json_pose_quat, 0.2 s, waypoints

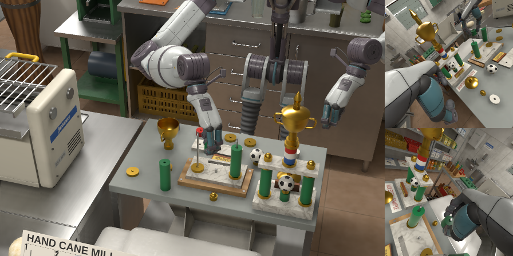R 773 -94 184, 1 -2 -100, 84 54 0, 21, tips 21 37 153, 35 78 155, 9 78 154. L 577 269 205, 0 0 -100, -94 33 0, 29, tips 24 -24 133, 24 -92 135, 9 -54 93. Base. Camera 2157 236 1273, -78 -22 -58, -27 96 0
{"right": {"position": [0.773, -0.094, 0.184], "rotation": [0.006, 0.480, 0.877, -0.006], "gripper": 0.021, "thumb": [0.021, 0.037, 0.153], "index": [0.035, 0.078, 0.155], "middle": [0.009, 0.078, 0.154]}, "left": {"position": [0.577, 0.269, 0.205], "rotation": [0.002, 0.580, -0.815, 0.000], "gripper": 0.029, "thumb": [0.024, -0.024, 0.133], "index": [0.024, -0.092, 0.135], "middle": [0.009, -0.054, 0.093]}, "base": [0.000, 0.000, 0.000]}

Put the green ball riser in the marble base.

{"right": {"position": [0.747, -0.084, 0.140], "rotation": [0.007, 0.449, 0.893, -0.005], "gripper": 0.006, "thumb": [0.025, 0.068, 0.142], "index": [0.032, 0.062, 0.149], "middle": [0.008, 0.065, 0.148]}, "left": {"gripper": 0.030, "thumb": [0.024, -0.023, 0.134], "middle": [0.009, -0.055, 0.092]}}
